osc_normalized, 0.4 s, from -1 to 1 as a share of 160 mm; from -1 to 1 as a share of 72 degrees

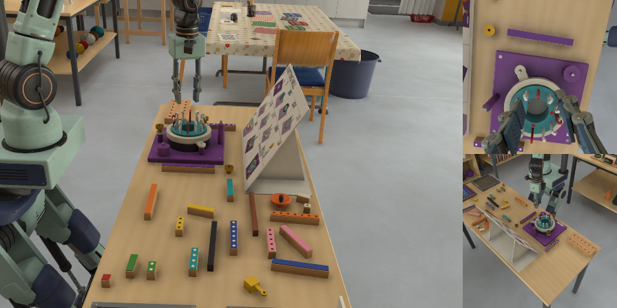R 378 293 211, 0 1 -100, -92 -40 0, 44. Base. Camera 497 -1003 686, 2 89 -46, 100 0 4

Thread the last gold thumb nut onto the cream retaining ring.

[0.454, -0.320, -0.110, 0.000, -0.001, 0.396, 0.36, 0.000, 0.000, 0.000]
